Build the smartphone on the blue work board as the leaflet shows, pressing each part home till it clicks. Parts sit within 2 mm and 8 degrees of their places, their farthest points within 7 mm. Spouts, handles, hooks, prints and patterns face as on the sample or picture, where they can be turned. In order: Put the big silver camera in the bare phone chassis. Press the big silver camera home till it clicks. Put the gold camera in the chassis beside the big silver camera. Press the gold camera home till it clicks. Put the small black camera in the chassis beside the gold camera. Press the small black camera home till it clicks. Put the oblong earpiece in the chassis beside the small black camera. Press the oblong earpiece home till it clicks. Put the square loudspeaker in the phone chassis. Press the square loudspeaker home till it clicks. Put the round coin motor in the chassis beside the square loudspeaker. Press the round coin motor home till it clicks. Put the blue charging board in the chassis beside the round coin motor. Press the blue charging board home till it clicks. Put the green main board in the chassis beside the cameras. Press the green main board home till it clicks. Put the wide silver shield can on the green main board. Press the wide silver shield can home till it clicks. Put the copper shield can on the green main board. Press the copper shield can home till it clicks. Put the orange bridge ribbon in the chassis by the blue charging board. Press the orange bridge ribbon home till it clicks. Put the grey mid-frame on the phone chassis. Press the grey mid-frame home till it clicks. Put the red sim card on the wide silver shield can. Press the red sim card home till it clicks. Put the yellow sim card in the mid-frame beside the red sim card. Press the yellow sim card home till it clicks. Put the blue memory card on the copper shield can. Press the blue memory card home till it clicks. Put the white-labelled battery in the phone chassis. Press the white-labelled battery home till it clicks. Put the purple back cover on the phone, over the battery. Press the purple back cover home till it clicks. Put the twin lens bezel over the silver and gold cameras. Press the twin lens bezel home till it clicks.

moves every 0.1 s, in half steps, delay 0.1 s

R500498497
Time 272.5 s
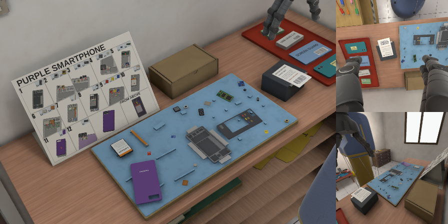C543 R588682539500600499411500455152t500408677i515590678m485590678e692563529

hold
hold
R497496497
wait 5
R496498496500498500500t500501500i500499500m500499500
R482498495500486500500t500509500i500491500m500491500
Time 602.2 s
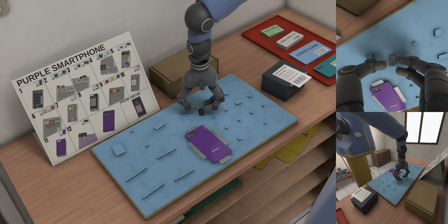C543 R514749520500600499600500508021t500477658i515521660m485520660e603607552

hold
R500506497
R500514497
R500516497
R500512497
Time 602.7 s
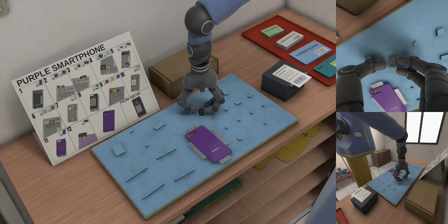C543 R514752520500600499600500508022t500477659i515521660m485521660e602609552

R500508497
R500504497
hold
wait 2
Rt500505500i500495500m500495500
hold
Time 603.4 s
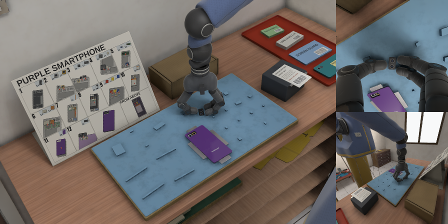C543 R514754520500600499600500508020t500478659i515520660m485520660e602610552

Rt500505500i500495500m500495500
Rt500503500i500495500m500495500
Rt500503500i500495500m500495500
Rt500499500i500499500m500499500
Rt500501498i500499499m500499499
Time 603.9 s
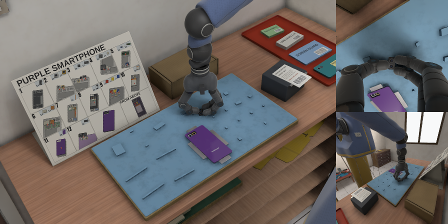C543 R514753520500600499600500508010t500482659i515514661m485514661e602610552

Rt500502497i500499498m500499498
Rt500502498
Rt500504499i500497499m500497499
hold
Ri500496499m500496499
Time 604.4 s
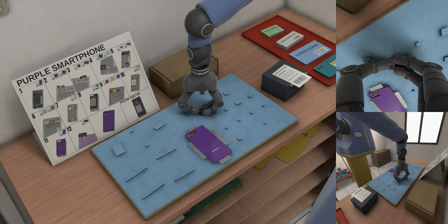C543 R514754520500600499600500508010t500482659i515515660m485515660e602610552

Rt500505498
R500496497
R500492497
R500486497
R500478497
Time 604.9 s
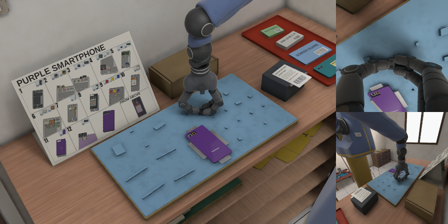C543 R514752520500600499600501508009t500483659i515515661m485514660e602610552

R497472491500508500500
R493470479500522500500
R487472460500540500500e483498494
R480478439500560500500e473508492
R478488427501572499500e463520491
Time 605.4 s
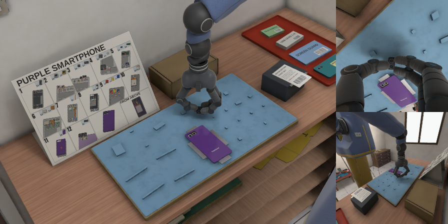C543 R511745511499600499597501478009t500483659i515515661m485514660e599608551

R476494426500576500500e458528488
R476498431500574500500e458530488
R479506434499568499500e462532489
R483512447500554500500
R490514466500534500500
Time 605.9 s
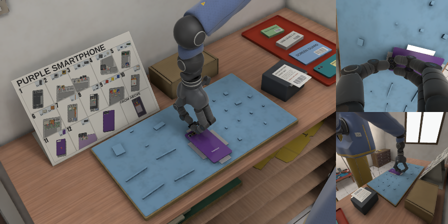C543 R505747494500600500564500423009t500483659i515515661m485514660e588615547

R496510482500518500500
hold
hold
hold
R499504499500498500500
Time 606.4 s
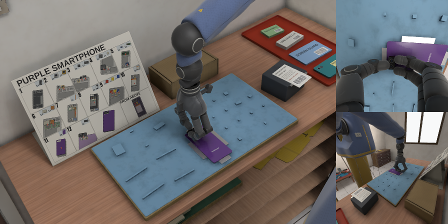C543 R505748492500600500558500418009t500483659i515515661m485514660e587617547

R499512499
R500512497
R501506499
hold
R500498497
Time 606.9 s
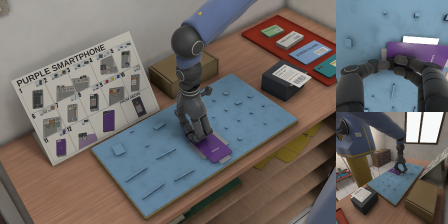C543 R505751492500600500558500419009t500483659i515515661m485514660e587619547

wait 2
Rt500503498m500497498
Rt500501499i500499499m500499499
Rt500499500i500501500m500501500
Rt500498500i500503500m500503500
Rt500496500i500504500m500504500
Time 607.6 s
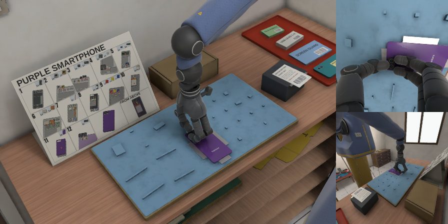C543 R505751492500600500558500419011t500482659i515515660m485515660e586619547

Rt500496500i500505500m500505500
hold
hold
hold
hold
R500494497
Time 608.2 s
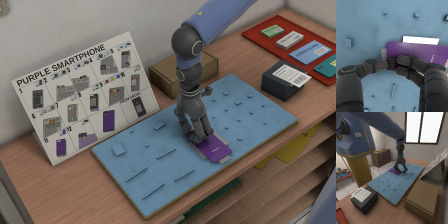C543 R505751492500600500558500419020t500478659i515520660m485520660e586619547

R499490499
R487490501
R476494504
R470498503
R472500502
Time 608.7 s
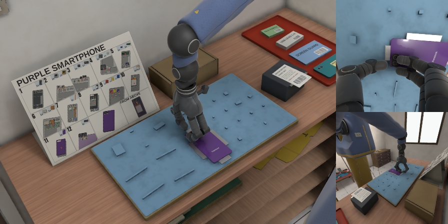C543 R501749493500600500558500419020t500478659i515520660m485520660e585618546

R483498500
R494498500
R500500500
R500502497
R500504497
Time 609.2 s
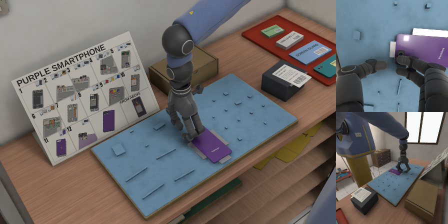C543 R498750493500600500558500419020t500478659i515520660m485520660e583619545

R500506497
R502508496
R502512496
R502524496
R502536496e499522501
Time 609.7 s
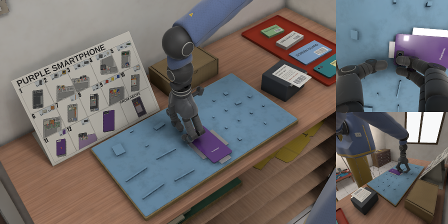C543 R499752493500600500558500419018t500478659i515518655m485520660e582621544

R500534497i500504507
R497526503i500503508
R496504504i500505510
R494484506i500505511
R497476503i500506512
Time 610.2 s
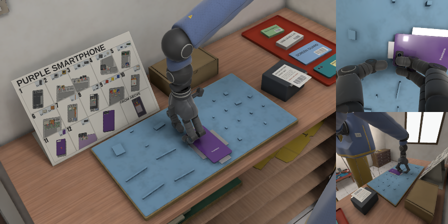C543 R498751493501600500558499419020t500478659i515519658m485520660e581620544

R500476497i500506509
R503482494
R502490496i500500499
Ri500496495
Ri500496495
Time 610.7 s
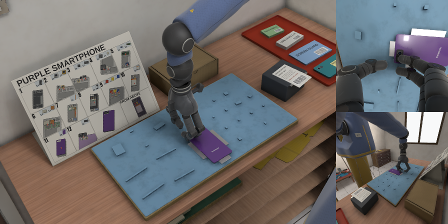C543 R498748493500600500558500419021t500478659i515523664m485520660e583618545

R499494499t500497500i500501497m500504500
R500476497t500489500i500511498m500512500
R500452497t500486501i500514500m500515501
R500426497
R502408496i500506501
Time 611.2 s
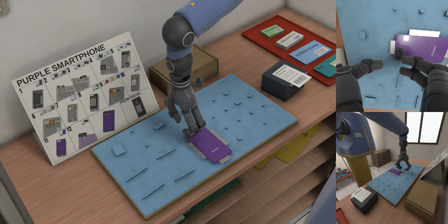C543 R498741493499600500558500419043t500467659i515532661m485532661e584614545

R500402497e516440496
R500404497e514434492
R499410496e512416483
R499422496e510420482
R500456497e507458490
